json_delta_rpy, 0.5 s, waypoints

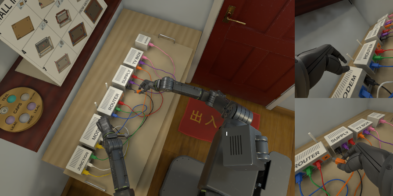R 578 -287 112, 44 59 -68, 61 -75 -27, 3, tips 15 27 104, 14 49 105, 5 38 53, -8 36 47, -18 35 43. L 658 -21 174, 37 -31 -88, -68 56 -48, 3, tips 13 -27 104, 13 -50 105, 5 -37 62, -8 -33 56, -18 -33 50. Base. Camera 317 284 1397, 14 -39 -91, -91 -40 3

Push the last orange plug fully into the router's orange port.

{"right": {"position": {"x": -0.3, "y": 4.0, "z": 1.5}, "rotation": {"roll": -0.2, "pitch": 0.0, "yaw": 0.0}, "grip": 0.00, "thumb": {"thumb_x": 0.6, "thumb_y": 12.2, "thumb_z": -3.9}, "index": {"index_x": 1.8, "index_y": -11.8, "index_z": -4.5}, "middle": {"middle_x": 0.0, "middle_y": 0.1, "middle_z": 0.0}, "ring": {"ring_x": -0.3, "ring_y": -0.4, "ring_z": 0.2}, "little": {"little_x": 0.6, "little_y": -0.7, "little_z": 0.8}}, "left": {"position": {"x": -0.4, "y": 4.3, "z": 0.2}, "rotation": {"roll": -0.2, "pitch": 0.0, "yaw": 0.0}, "thumb": {"thumb_x": -0.1, "thumb_y": -0.2, "thumb_z": 0.0}, "index": {"index_x": -0.1, "index_y": -0.2, "index_z": 0.0}, "middle": {"middle_x": 0.0, "middle_y": 0.0, "middle_z": 0.1}, "ring": {"ring_x": 0.0, "ring_y": -0.9, "ring_z": 0.1}, "little": {"little_x": 0.2, "little_y": 0.0, "little_z": -0.7}}, "base": {"forward": 0.2, "left": -0.7, "turn_left": 0.1}}
